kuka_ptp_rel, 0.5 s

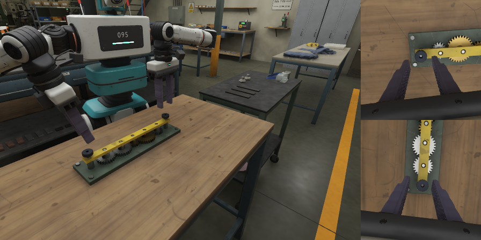R joints 66 60 -51 97 -86 102 -59, 459 -304 131, -2 26 -96, 100 7 0, 46. L joints 89 15 -81 97 -90 99 95, 419 16 131, 1 1 -100, 22 -97 -1, 46. Torso joints 379. Base. Camera 1001 -416 443, -66 58 -48, 66 76 2

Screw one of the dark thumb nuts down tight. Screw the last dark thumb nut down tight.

R: PTP_REL {A1 14.01, A2 -3.48, A3 -15.39, A4 -3.05, A5 0.19, A6 3.77, A7 -32.45}
L: PTP_REL {A1 0.28, A2 -0.15, A3 0.10, A4 -0.49, A5 0.54, A6 0.20, A7 0.30}
SET_torso({t1 -1.7})
